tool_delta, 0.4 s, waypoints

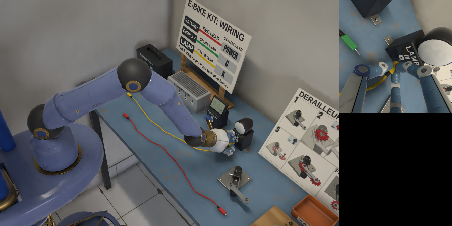R 247 989 890, 61 64 46, 78 -39 -50, 7, tips 0 -14 145, 7 4 143, -11 7 146. Base. Camera 1882, 1 68 73, 100 -1 0

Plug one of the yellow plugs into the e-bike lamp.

R504502506499500500493t500505498i500500500m504494497 B500500500
